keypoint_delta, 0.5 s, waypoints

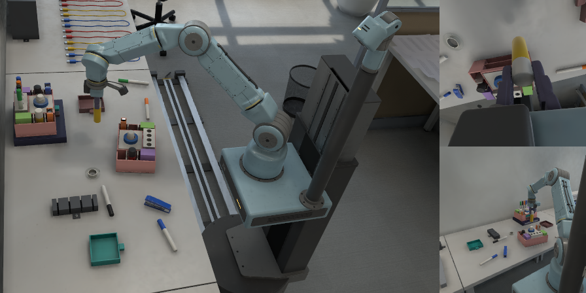R -249 1137 1373, 0 100 1, -11 -1 99, 25. Base. Camera 1313, 11 67 73, 99 -16 0

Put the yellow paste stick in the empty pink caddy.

R611464516490499525514500474 B500500500
